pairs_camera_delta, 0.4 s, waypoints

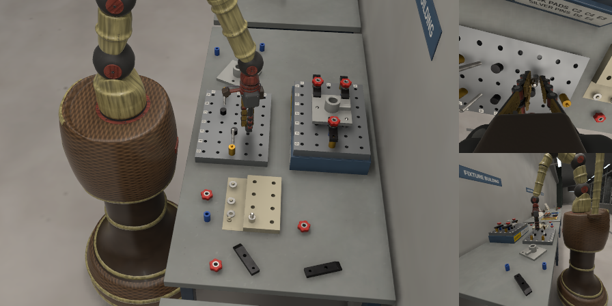R 67 -102 1904, 0 67 74, 18 73 -66, 20. Base. Camera 1427, 0 -67 -74

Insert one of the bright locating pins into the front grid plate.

position x=+1 y=+8 z=+8 grip=-9 | base forward=+0 left=+0 turn_left=+0.0
